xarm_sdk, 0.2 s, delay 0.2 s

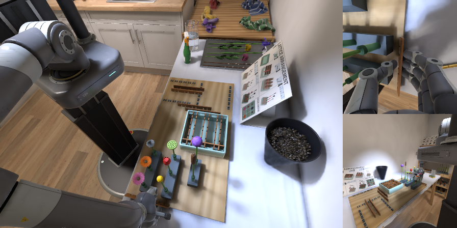R 485 -148 43, -12 28 -95, 37 -88 -31, 11, tips 0 -18 176, 30 17 178, 0 16 178, -30 16 178. Base. Camera 682 -148 835, -42 42 -80, 79 60 -10
arm.set_servo_cartesian([485.0, -148.5, 43.1, -162.0, 0.1, 22.8])
arm.set_gripper_position(62)
arm.move_thumb(0.0, -18.2, 175.9)
arm.move_index(30.3, 16.5, 177.9)
arm.move_middle(0.0, 16.3, 178.0)
arm.move_ring(-30.3, 16.1, 177.7)
base.move(0.0, 0.0, 0.0)

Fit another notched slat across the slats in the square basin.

arm.set_servo_cartesian([485.0, -148.5, 42.7, -162.2, 0.0, 22.7])
arm.set_gripper_position(45)
arm.move_thumb(0.0, -15.2, 175.9)
arm.move_index(30.3, 13.5, 177.9)
arm.move_middle(0.0, 13.3, 178.0)
arm.move_ring(-30.3, 13.1, 177.8)
base.move(0.1, 0.0, 0.0)
